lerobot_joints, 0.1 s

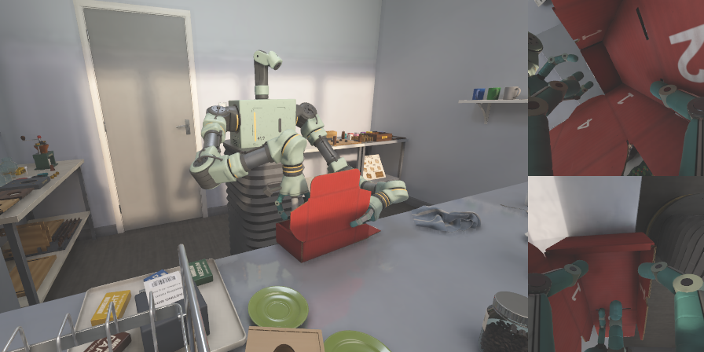R joints 63 23 -58 95 119 -136 -39, 511 -100 878, 0 9 -100, -88 47 4, 67, tips 0 -47 147, 35 20 147, -33 19 147. L joints 35 14 -12 68 123 -105 -39, 552 58 845, 2 -95 -30, -10 30 -95, 98, tips 0 55 146, 50 -29 147, -51 -29 147. Torso joints 343. Base. Camera 1175 -490 1238, -88 38 -27, 40 92 -2
{"right_j1.pos": 63.5, "right_j2.pos": 23.2, "right_j3.pos": -58.3, "right_j4.pos": 95.5, "right_j5.pos": 119.3, "right_j6.pos": -135.7, "right_j7.pos": -39.2, "right_grip.pos": 47, "right_thumb_x.pos": 0.0, "right_thumb_y.pos": -46.9, "right_thumb_z.pos": 146.9, "right_index_x.pos": 34.5, "right_index_y.pos": 19.9, "right_index_z.pos": 146.8, "right_middle_x.pos": -32.6, "right_middle_y.pos": 18.5, "right_middle_z.pos": 146.9, "left_j1.pos": 34.9, "left_j2.pos": 14.3, "left_j3.pos": -11.8, "left_j4.pos": 68.4, "left_j5.pos": 123.4, "left_j6.pos": -105.2, "left_j7.pos": -39.3, "left_grip.pos": 69, "left_thumb_x.pos": 0.0, "left_thumb_y.pos": 55.4, "left_thumb_z.pos": 146.3, "left_index_x.pos": 50.2, "left_index_y.pos": -28.7, "left_index_z.pos": 147.1, "left_middle_x.pos": -50.6, "left_middle_y.pos": -28.6, "left_middle_z.pos": 146.7, "t1.pos": 343.2, "forward.pos": 0.0, "left.pos": 0.0, "turn_left.pos": 0.0}

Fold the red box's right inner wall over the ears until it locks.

{"right_j1.pos": 58.8, "right_j2.pos": 20.1, "right_j3.pos": -50.7, "right_j4.pos": 93.7, "right_j5.pos": 115.6, "right_j6.pos": -133.0, "right_j7.pos": -44.0, "right_grip.pos": 42, "right_thumb_x.pos": 0.0, "right_thumb_y.pos": -37.9, "right_thumb_z.pos": 146.9, "right_index_x.pos": 33.2, "right_index_y.pos": 19.5, "right_index_z.pos": 147.1, "right_middle_x.pos": -32.9, "right_middle_y.pos": 18.5, "right_middle_z.pos": 146.9, "left_j1.pos": 34.6, "left_j2.pos": 14.1, "left_j3.pos": -11.9, "left_j4.pos": 67.1, "left_j5.pos": 122.7, "left_j6.pos": -105.5, "left_j7.pos": -40.1, "left_grip.pos": 84, "left_thumb_x.pos": 0.0, "left_thumb_y.pos": 86.4, "left_thumb_z.pos": 140.3, "left_index_x.pos": 50.6, "left_index_y.pos": -28.8, "left_index_z.pos": 147.1, "left_middle_x.pos": -50.1, "left_middle_y.pos": -29.0, "left_middle_z.pos": 146.9, "t1.pos": 343.0, "forward.pos": 0.0, "left.pos": 0.2, "turn_left.pos": 0.0}
